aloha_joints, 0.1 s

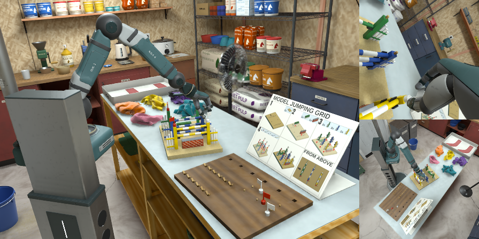R joints 51 25 116 -5 -25, 421 -441 178, -8 -30 -95, 85 -51 9, 12, tips 15 28 124, 15 67 125, 6 43 74. Torso joints 703. Base. Camera -860 -724 684, 88 29 -37, 28 -96 -7
[0.885, 0.431, 2.018, -0.093, -0.434, 0.13, 0.015, 0.028, 0.124, 0.015, 0.067, 0.125, 0.006, 0.043, 0.074, 0.703, 0.000, 0.000, 0.000]

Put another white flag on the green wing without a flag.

[0.899, 0.438, 2.007, -0.089, -0.432, 0.13, 0.015, 0.028, 0.124, 0.015, 0.066, 0.125, 0.006, 0.043, 0.074, 0.703, 0.000, 0.000, 0.000]
